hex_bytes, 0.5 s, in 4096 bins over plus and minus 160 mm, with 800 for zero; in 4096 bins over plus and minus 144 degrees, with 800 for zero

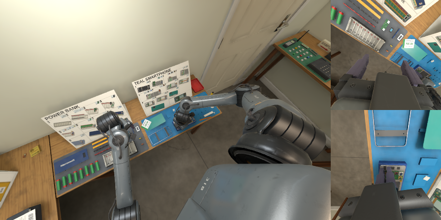R 99 865 254, 0 100 0, -63 0 78, 8. L -219 660 151, 0 100 0, 62 0 79, 94. Base. Head -52 66. Camera 902, 0 91 41, 100 0 0

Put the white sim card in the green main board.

8067C87FF8007FE876EA2800800800800800800000800800800800800
